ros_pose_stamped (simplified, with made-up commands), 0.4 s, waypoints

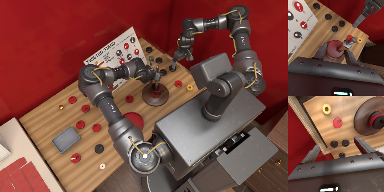R 505 -329 187, 0 0 -100, 0 100 0, 110. L 500 -116 234, 32 -55 -77, -86 -51 0, 55. Base. Camera -70 351 1210, 42 -29 -86, -57 -82 -1
right_pose: {position: {x: 0.5049, y: -0.3289, z: 0.1868}, orientation: {x: 0.000, y: -1.000, z: 0.000, w: 0.000}}
right_gripper: {position: 0.1100}
left_pose: {position: {x: 0.4999, y: -0.1157, z: 0.2336}, orientation: {x: 0.817, y: -0.467, z: 0.294, w: 0.169}}
left_gripper: {position: 0.0552}
base: {forward: 0.0000, left: 0.0000, turn_left: 0.000}

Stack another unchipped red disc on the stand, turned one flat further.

right_pose: {position: {x: 0.5049, y: -0.3290, z: 0.1865}, orientation: {x: -0.001, y: -1.000, z: 0.000, w: 0.000}}
left_pose: {position: {x: 0.4999, y: -0.1157, z: 0.1636}, orientation: {x: 0.793, y: -0.454, z: 0.353, w: 0.202}}
left_gripper: {position: 0.0533}
base: {forward: 0.0001, left: 0.0000, turn_left: 0.001}
